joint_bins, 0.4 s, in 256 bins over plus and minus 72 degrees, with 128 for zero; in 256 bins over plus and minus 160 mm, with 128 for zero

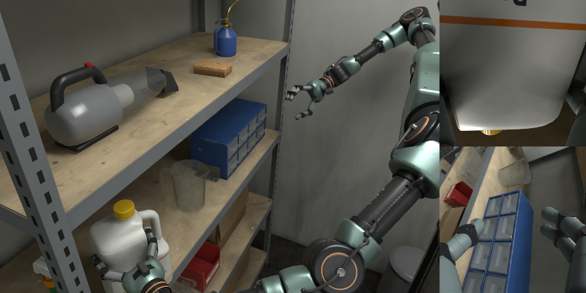R joints -30 110 123 29 22 65, 484 -216 1197, 48 79 -38, 42 17 89, 68, tips 0 -43 146, 12 42 147, -12 42 147. L joints 27 46 39 -42 59 -13, 656 567 1122, 92 -39 0, 39 92 0, 105, tips 0 61 146, 12 -61 147, -12 -63 147. Torso joints 840. Camera 188 951 1741, 40 -75 -52, -88 -47 0

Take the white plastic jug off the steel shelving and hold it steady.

128 127 128 126 128 129 139 128 128 128 128 128 128 128 128 128 125 130 136 129 124 132 183 128 128 128 128 128 128 128 128 128 128
